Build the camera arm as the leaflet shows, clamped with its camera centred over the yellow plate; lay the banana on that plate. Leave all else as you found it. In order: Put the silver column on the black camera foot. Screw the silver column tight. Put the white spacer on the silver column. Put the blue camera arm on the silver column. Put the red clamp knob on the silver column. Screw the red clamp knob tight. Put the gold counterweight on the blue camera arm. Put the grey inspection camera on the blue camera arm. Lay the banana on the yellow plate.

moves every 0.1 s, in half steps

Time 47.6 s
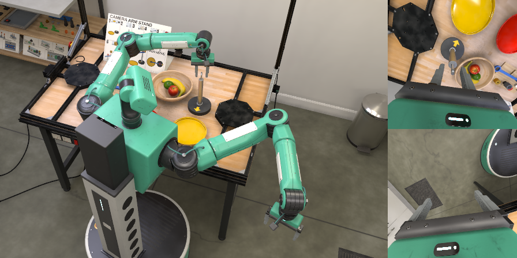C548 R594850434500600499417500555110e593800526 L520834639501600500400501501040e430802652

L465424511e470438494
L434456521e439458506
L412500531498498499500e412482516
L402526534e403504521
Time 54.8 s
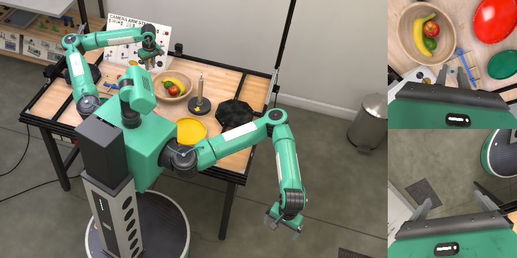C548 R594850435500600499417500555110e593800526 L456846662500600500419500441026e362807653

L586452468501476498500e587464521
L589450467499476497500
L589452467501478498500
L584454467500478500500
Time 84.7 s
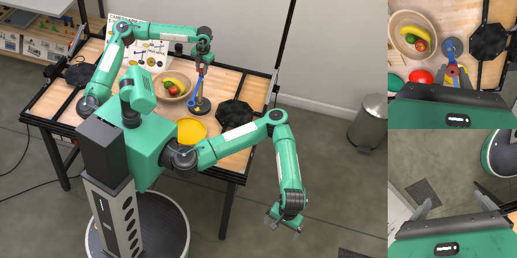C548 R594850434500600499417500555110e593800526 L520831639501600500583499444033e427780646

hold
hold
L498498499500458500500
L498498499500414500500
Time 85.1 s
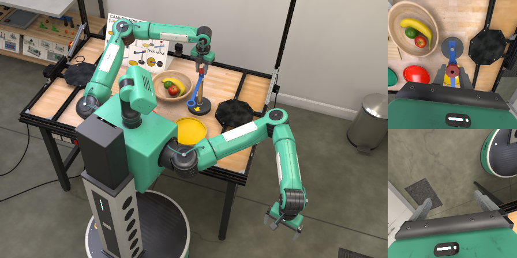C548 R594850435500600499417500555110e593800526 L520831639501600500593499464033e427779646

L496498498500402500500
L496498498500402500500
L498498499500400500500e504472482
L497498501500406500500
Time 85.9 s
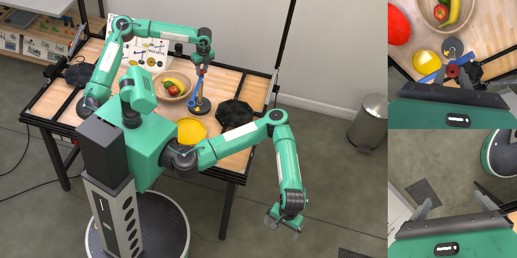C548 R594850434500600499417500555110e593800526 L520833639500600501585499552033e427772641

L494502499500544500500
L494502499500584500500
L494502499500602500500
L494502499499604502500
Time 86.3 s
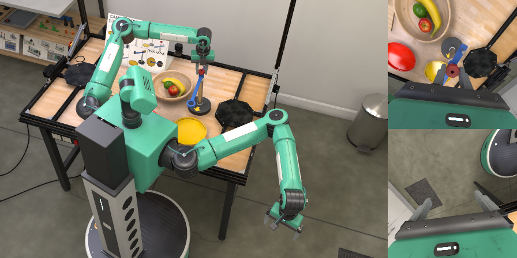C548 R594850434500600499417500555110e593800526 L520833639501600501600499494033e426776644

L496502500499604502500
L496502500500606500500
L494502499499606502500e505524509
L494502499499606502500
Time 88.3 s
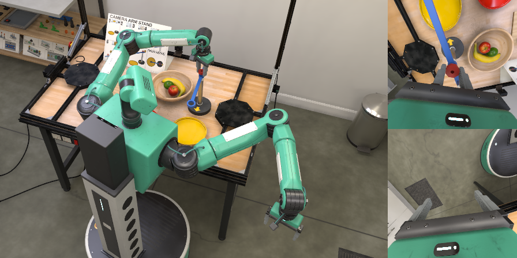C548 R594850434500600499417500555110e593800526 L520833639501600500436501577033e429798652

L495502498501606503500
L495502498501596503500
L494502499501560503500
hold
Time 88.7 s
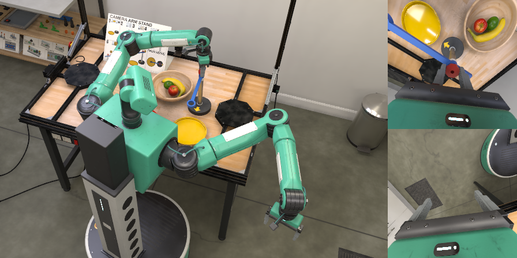C548 R594850434500600499417500555110e593800526 L520833639501600500485500599033e430800652

hold
hold
L494500499502502501511
hold
hold
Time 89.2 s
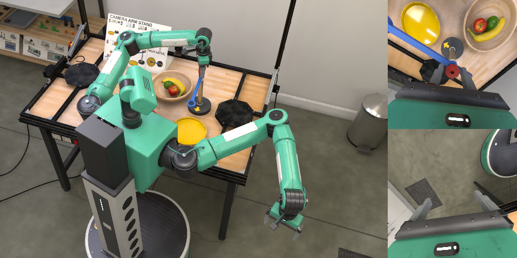C548 R594850434500600499417500555110e593800526 L520833639501600501487499599044e430800652

L496500498
L498500499500476500500
L498498499500432500500
L496498498500404500500
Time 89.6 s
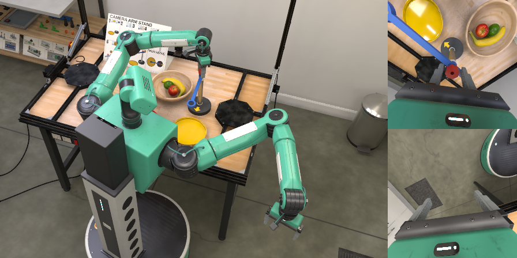C548 R594850435500600499417500555110e593800526 L520833639500600501464499593044e430799652

L496498498500394500500
L496498500500392500500e497484497
L497498501501392498500
L498496499501392498500
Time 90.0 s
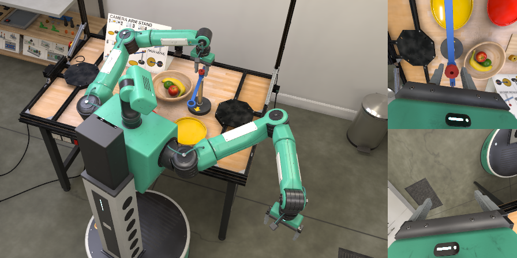C548 R594850434500600499417500555110e593800526 L520833639500600501407500537044e429796651

L496498498500394500500
L498498499500392500500
L497498501501392498500e498482495
L496498498501394498500
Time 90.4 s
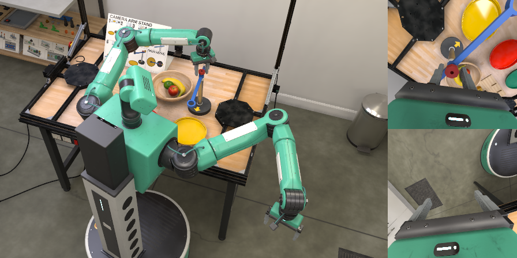C548 R594850434500600499417500555110e593800526 L520833639500600500410500457044e429793650

L496498498501394498500
L498498499500394500500
L497498501500392500500
L496498498501394498500e499478493
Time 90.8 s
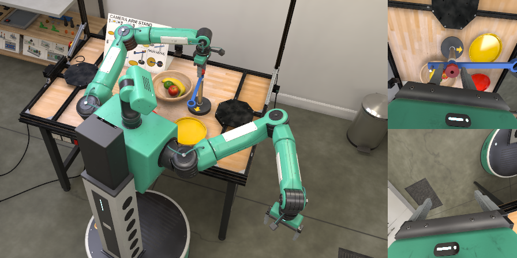C548 R594850434500600499417500555110e593800526 L520833639500600500470500405044e428789649

L496498498501394498500
L496498500500392500500
L498498499500394500500
L498498499500392500500
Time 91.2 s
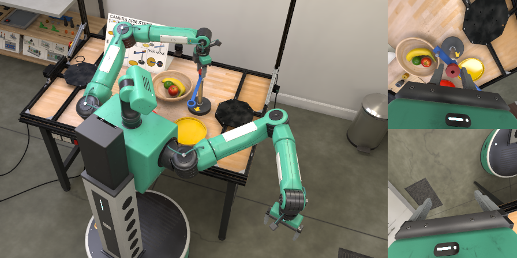C548 R594850434500600499417500555110e593800526 L520833639500600500550500413044e427784648

L498496499501394498500e501474487
L496498500502394501500
L496498500500394500500
L498498499501396498500
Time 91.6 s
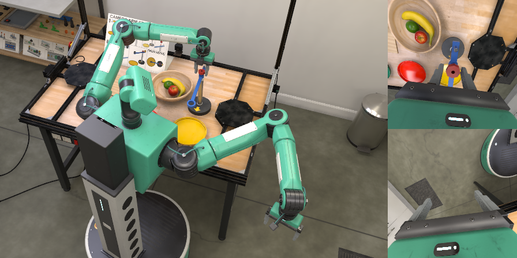C548 R594850434500600499417500555110e593800526 L520833639500600500597500477044e427779645

L497498501501394498500
L496498498500394500500
L496498498500394500500e506470481
L496498498500394500500
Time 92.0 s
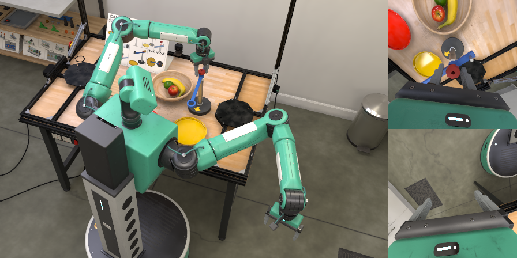C548 R594850435500600499417500555110e593800526 L520833639500600501583499556044e426773642

L498498499500394500500
L497498501500418500500
L497498501500462500500
hold
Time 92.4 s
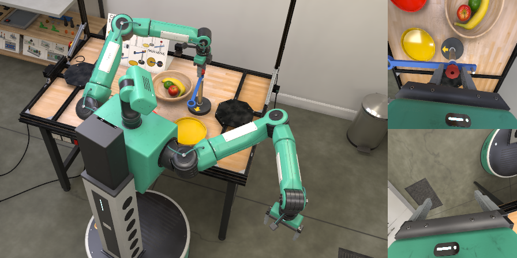C548 R594850434500600499417500555110e593800526 L520833639500600500539500592044e427768639

L496498498
L496498498500500500460
L496498498501500498460
L498498499501500498460
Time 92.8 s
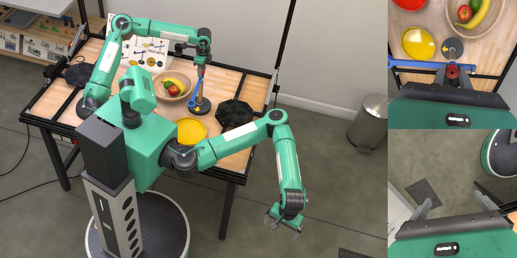C548 R594850435500600499417500555110e593800526 L520833639501600501539499592033e427768639

L496498498500500500490
L496498498500526500490
L496498498500570500490
L496498498500598500500
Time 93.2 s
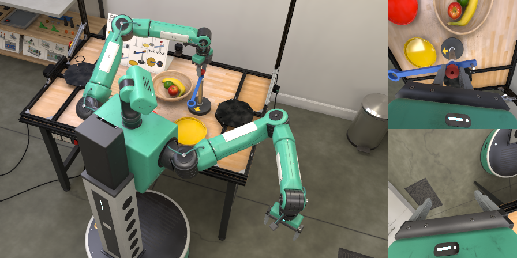C548 R594850435500600499417500555110e593800526 L520833639500600501567499574033e427770640

L496498498500604500500
L496498498500608500500
L495498496500608500500
L495498496500608500500e503524512
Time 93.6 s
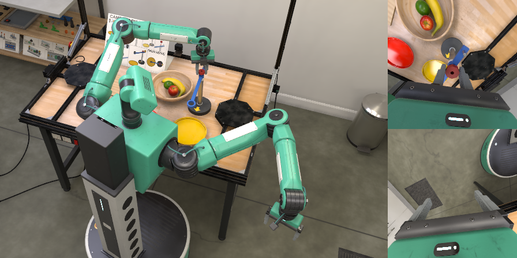C548 R594850435500600499417500555110e593800526 L520833639501600501600499501033e426777644

L495498498499608502500
L495498498499608502500
L495498498499610502500
L493498497499608502500
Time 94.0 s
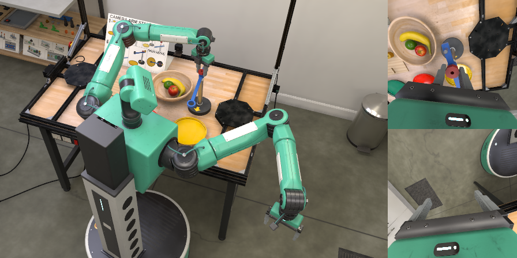C548 R594850434500600499417500555110e593800526 L521833639501600501576500435033e427782647

L493498497499606502500
L493498497499608502500e508520506
L495498498499610502500e509518504
L494498499499608502500
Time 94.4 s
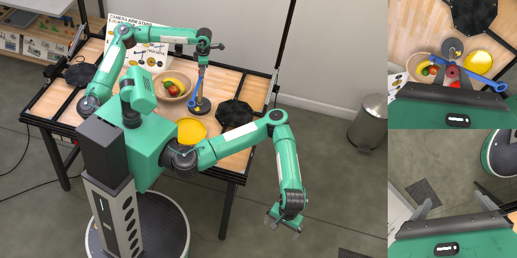C548 R594850434500600499417500555110e593800526 L521833639501600500493501400033e427787649

L492498499499608502500
L492498499501608503500
L494498499501608503500
L494498499499608502500
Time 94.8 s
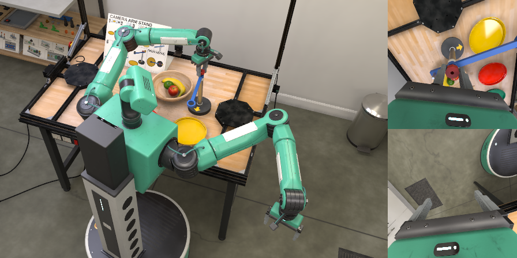C548 R594850434500600499417500555110e593800526 L520833639501600501422501437033e428792650

L494498499499608502500e505514502
L494498499499606502500
L494498499499608502500
L496498500499608502500
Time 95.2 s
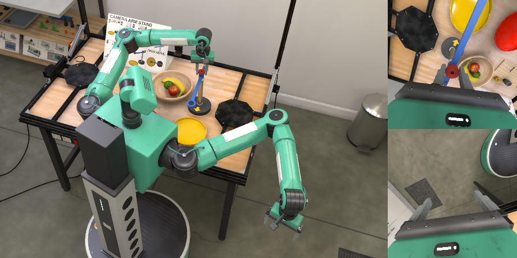C548 R594850434500600499417500555110e593800526 L520833638501600501401501514033e429795651

L496498500499606502500
L496498500499608502500
L496498500499608502500e506510501
L496498500502606501500
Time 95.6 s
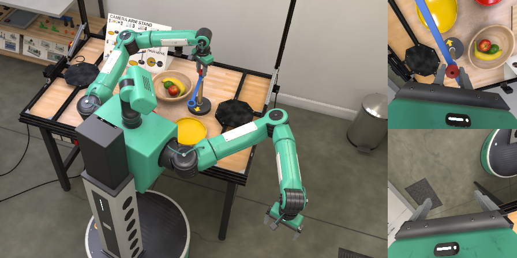C548 R594850435500600499417500555110e593800526 L520833639501600500443500582033e429798652

L496498500502606501500
L496498500499584502500
L496498498500540500500
hold
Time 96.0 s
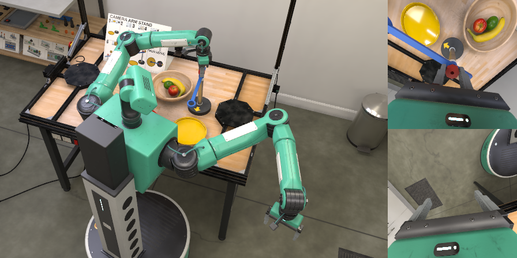C548 R594850435500600499417500555110e593800526 L520833639501600500488500599033e430800652

hold
L496498498500500500511
hold
hold
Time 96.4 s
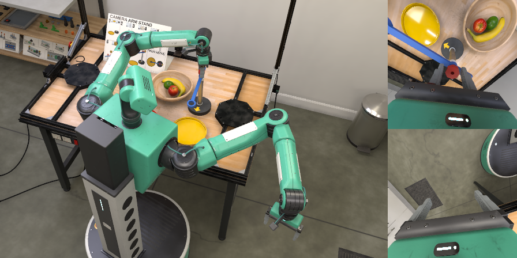C548 R594850434500600499417500555110e593800526 L520833639501600500488500599044e430800652

hold
L497498501500492500500
L498498499500454500500
L498498499500414500500
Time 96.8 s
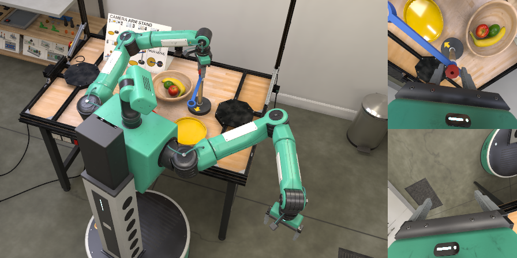C548 R594850434500600499417500555110e593800526 L520833639500600500464500593044e430800652

L496498498500398500500
L496498498500394500500e500482496
L497498501502394501500
L497496501503394499500
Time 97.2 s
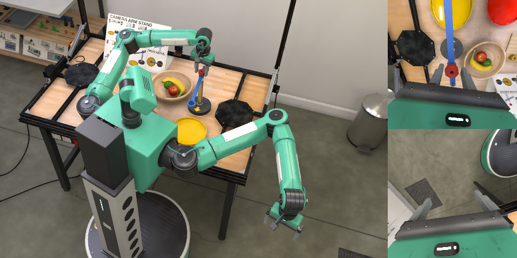C548 R594850434500600499417500555110e593800526 L520833639500600501407500537044e429796651

L496498498501392498500
L496498498501392498500
L498498499501392498500
L498498499500396500500
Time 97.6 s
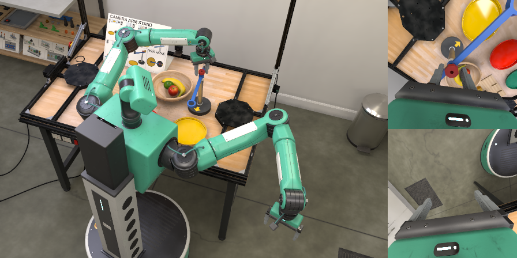C548 R594850434500600499417500555110e593800526 L520833639500600501406501466044e429794651

L496498498500394500500e498482495
L496498498501394498500
L496498498501394498500
L497498501500392500500
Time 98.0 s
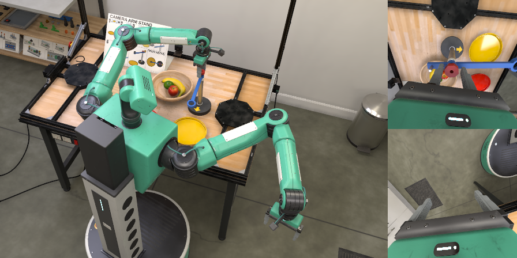C548 R594850434500600499417500555110e593800526 L520833639500600501470501405044e428790650

L497496501501392498500e500478491
L498498499501394498500
L496498498500394500500
L496498498500394500500
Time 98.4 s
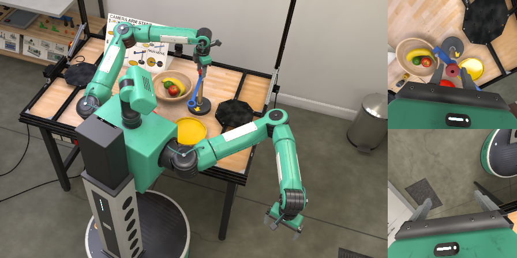C548 R594850434500600499417500555110e593800526 L520833639500600500549500413044e427785648

L497498501501394498500
L498498499501394498500e501474487
L496498498500394500500
L496496498500392500500
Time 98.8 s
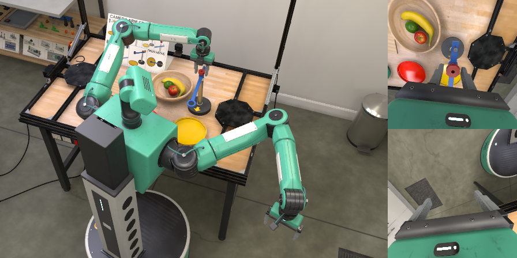C548 R594850434500600499417500555110e593800526 L520833638500600500597500477044e427780645

L497498501500394500500
L497498501500394500500
L496498498500392500500
L496498498500394500500
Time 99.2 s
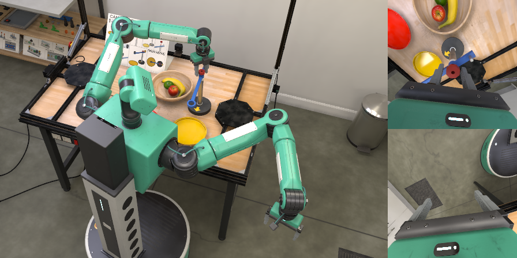C548 R594850434500600499417500555110e593800526 L520833639500600500583500556044e426774643

L498498499502394501500
L498498499500400500500e507470479
L496498500501440498500
L496498500
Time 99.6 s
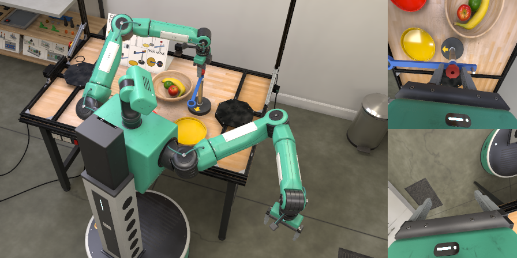C548 R594850434500600499417500555110e593800526 L520833639501600501539499592044e427768639

L497498501500498500500
L498498499500500500460
L498498499500500500460
L496498498500500500467
